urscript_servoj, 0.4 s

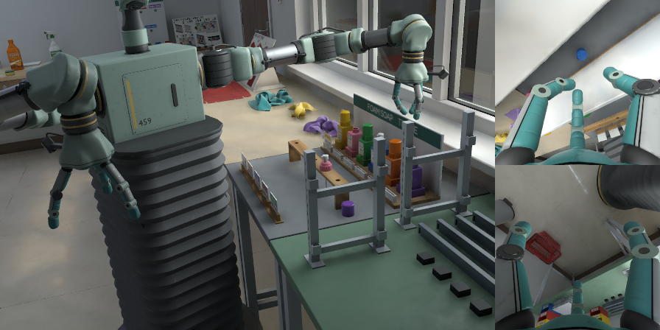R joints 99 55 -80 112 -126 131 101, 437 -284 238, 0 0 -100, 0 100 0, 142, tips 0 -82 147, 71 41 147, -71 41 147. L joints 92 84 -82 60 -138 125 -97, 342 711 173, -2 -3 -100, 88 -48 0, 35, tips 0 52 147, 11 -6 146, -10 -6 147. Torso joints 330. Base. Camera 1283 -484 620, -79 50 -37, 56 82 -9
servoj([1.7206, 0.9637, -1.3888, 1.9590, -2.2057, 2.2892, 1.7650]) # right
rq_move(0) # right
set_thumb([0.000, -0.082, 0.147]) # right
set_index([0.071, 0.041, 0.147]) # right
set_middle([-0.071, 0.041, 0.147]) # right
servoj([1.6080, 1.4744, -1.4250, 1.0546, -2.4029, 2.1890, -1.6897]) # left
rq_move(192) # left
set_thumb([0.000, 0.052, 0.147]) # left
set_index([0.011, -0.006, 0.146]) # left
set_middle([-0.010, -0.006, 0.147]) # left
set_torso([0.330])
set_base([0.000, 0.000, 0.0000])

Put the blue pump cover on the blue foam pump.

servoj([1.3722, 1.4876, -1.4495, 1.0775, -2.1060, 1.8337, -1.4898]) # left
rq_move(193) # left
set_index([0.010, -0.006, 0.146]) # left
set_middle([-0.010, -0.006, 0.146]) # left
set_base([0.000, 0.000, -0.0004])
